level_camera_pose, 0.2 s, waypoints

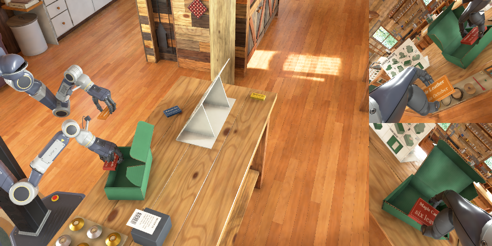R -412 1043 968, 3 100 0, 100 -3 -8, 57, tips 15 13 124, 22 91 128, 6 78 126, -10 43 56, -22 42 51. L -478 997 1262, 13 99 -5, -93 14 33, 45, tips 15 -15 124, 24 -75 125, 6 -75 125, -10 -43 56, -22 -42 51. Base. Camera 1169, -6 66 75, 100 9 0
R397761492503600500600497492057t500500500i500500500m500500500r500500500l500500500 L381749566513599495407514533045t500500500i500500500m500500500r500500500l500500500 B500500500

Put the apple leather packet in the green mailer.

R406762491503600500600497492042t499511499m500489497r500499501l501500500 L381749566513599495407514533031t500485498i499508499m500507498
